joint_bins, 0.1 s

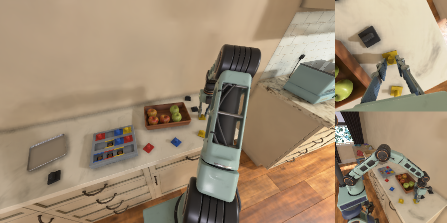R joints 35 45 4 83 -4 53 -9, 516 -310 39, 0 0 -100, -37 -93 0, 29. Torso joints 395. Base. Camera -1 110 637, 70 -22 -68, -30 -95 0

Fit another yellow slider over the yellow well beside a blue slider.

128 129 128 128 128 128 128 18 128 128 128 128
